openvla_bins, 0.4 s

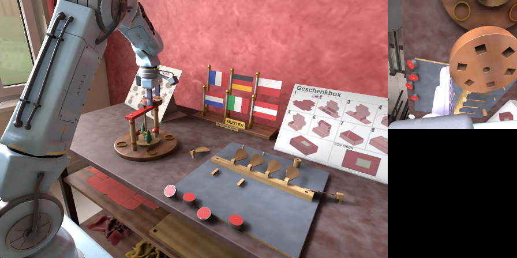R -151 -94 834, -2 92 40, 19 -39 90, 70. Base. Camera 500, 3 -91 -41

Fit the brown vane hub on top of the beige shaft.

82 88 169 128 111 120 234 128 128 128
